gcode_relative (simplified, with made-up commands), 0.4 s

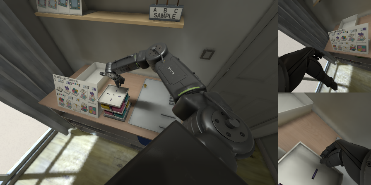R 623 -238 222, -11 20 -97, 54 -81 -23, 0, tips 12 33 104, 19 44 105, 5 44 104, -9 36 47, -18 35 43. L 504 264 465, 0 0 -100, -100 0 0, 81, tips 13 10 103, 18 -89 104, 3 -90 105, -11 -90 102, -24 -88 86. Base. Head -38 49. Camera 116 -47 743, 52 -40 -76, -61 -79 0

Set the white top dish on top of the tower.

T1 G91 G1 X0.3 Y-0.9 Z-0.4 A0.0 B0.0 C0.0 S52.9
T1 M100 (thumb) -3.8 -64.9 12.8
T1 M100 (index) -4.5 49.2 1.7
T1 M100 (middle) 2.0 12.1 -20.6
T1 M100 (ring) 0.3 -1.5 7.5
T1 M100 (little) 0.6 -2.2 7.0
T2 G91 G1 X0.2 Y-1.0 Z0.1
